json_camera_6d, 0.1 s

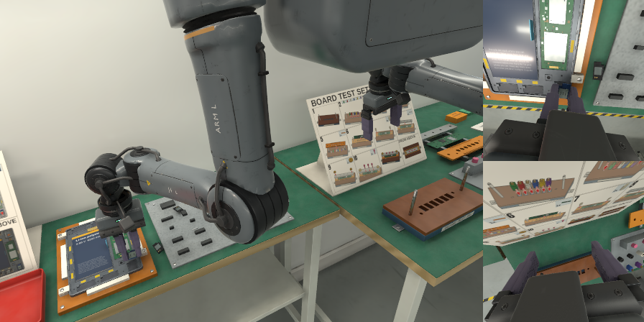R 416 -97 958, 23 79 57, 87 -43 24, 94. L -259 212 758, 9 89 44, 93 -24 29, 19. Base. Camera 587, -6 -87 -49
{"right": {"position": [0.416, -0.097, 0.958], "rotation": [-0.428, -0.439, 0.790, 0.873, -0.427, 0.235], "gripper": 0.094}, "left": {"position": [-0.259, 0.212, 0.758], "rotation": [-0.365, -0.385, 0.848, 0.927, -0.237, 0.292], "gripper": 0.019}, "base": [0.000, 0.000, 0.000]}

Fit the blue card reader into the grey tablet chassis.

{"right": {"position": [0.416, -0.097, 0.959], "rotation": [-0.428, -0.439, 0.790, 0.873, -0.426, 0.235], "gripper": 0.094}, "left": {"position": [-0.259, 0.226, 0.752], "rotation": [-0.454, -0.392, 0.800, 0.887, -0.278, 0.367], "gripper": 0.014}, "base": [0.000, 0.000, 0.000]}
